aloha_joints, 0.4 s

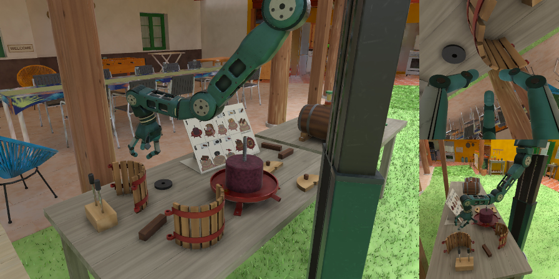R joints 11 34 65 -12 -112 -4, 588 -149 199, 42 -25 -88, 89 -6 44, 40, tips 0 -29 153, 24 14 152, -24 14 152. Torso joints 811. Base. Camera 94 800 619, 21 -92 -34, -97 -22 -1
[0.199, 0.601, 1.136, -0.213, -1.958, -0.066, 0.27, 0.000, -0.029, 0.153, 0.024, 0.014, 0.152, -0.024, 0.014, 0.152, 0.811, 0.000, 0.000, 0.000]

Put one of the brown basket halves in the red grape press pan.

[0.201, 0.594, 1.103, -0.212, -1.926, -0.060, 0.27, 0.000, -0.029, 0.153, 0.025, 0.014, 0.152, -0.025, 0.015, 0.152, 0.811, 0.000, 0.000, -0.001]
